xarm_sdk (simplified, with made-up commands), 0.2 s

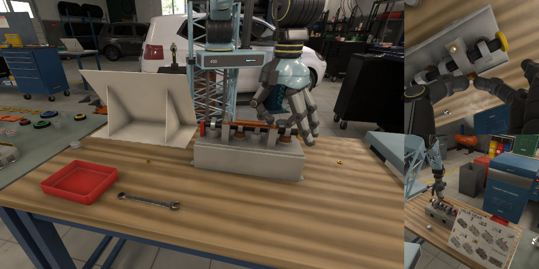R 768 -21 163, 1 0 -100, 80 60 1, 6, tips 0 -16 158, 30 95 176, 0 13 160, -30 102 174. Base. Camera 1221 -312 394, -87 16 -47, 18 98 0
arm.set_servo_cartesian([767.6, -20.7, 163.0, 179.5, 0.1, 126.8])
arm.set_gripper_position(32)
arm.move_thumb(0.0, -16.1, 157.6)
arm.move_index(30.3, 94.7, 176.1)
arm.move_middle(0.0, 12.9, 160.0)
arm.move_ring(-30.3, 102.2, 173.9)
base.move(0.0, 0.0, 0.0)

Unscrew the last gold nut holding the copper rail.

arm.set_servo_cartesian([767.9, -20.8, 162.7, 179.4, 0.1, 126.5])
arm.set_gripper_position(13)
arm.move_thumb(0.0, -15.1, 157.6)
arm.move_index(30.3, 96.5, 175.5)
arm.move_middle(0.0, 11.9, 160.0)
arm.move_ring(-30.3, 103.2, 172.9)
base.move(0.2, 0.0, 0.0)
